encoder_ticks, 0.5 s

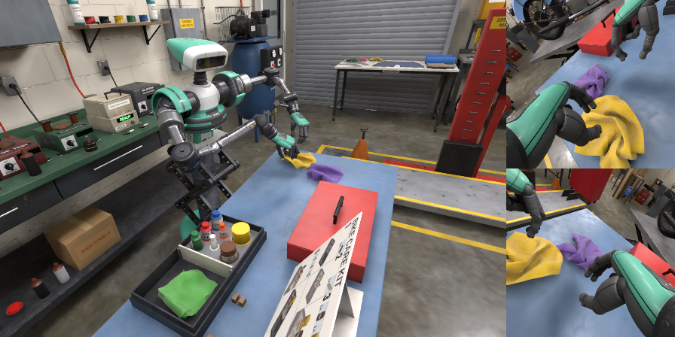R joints 68 32 -60 106 52 -71 43, 532 7 111, -5 20 -98, 91 41 4, 30, tips 15 24 124, 24 69 126, 6 69 125, -10 40 66, -22 40 60. L joints 117 73 -115 122 77 -40 37, 492 184 112, -1 -20 -98, -93 36 -6, 30, tips 15 -24 124, 23 -70 125, 6 -70 125, -10 -40 66, -22 -39 59. Torso joints 227. Base. Camera 1037 -955 663, -51 70 -49, 82 56 -5
2820,2417,1369,3249,2634,1245,2535,30,15,24,124,24,69,126,6,69,125,-10,40,66,-22,40,60,3376,2878,736,3432,2922,1589,2465,30,15,-24,124,23,-70,125,6,-70,125,-10,-40,66,-22,-39,59,227,0,0,2048

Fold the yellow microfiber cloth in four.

2805,2262,1318,3186,2446,1173,2803,30,15,24,124,24,69,126,6,69,125,-10,40,66,-21,40,60,3335,2954,734,3367,2945,1605,2484,31,15,-24,124,23,-70,125,6,-70,125,-10,-40,66,-22,-39,60,226,0,0,2048
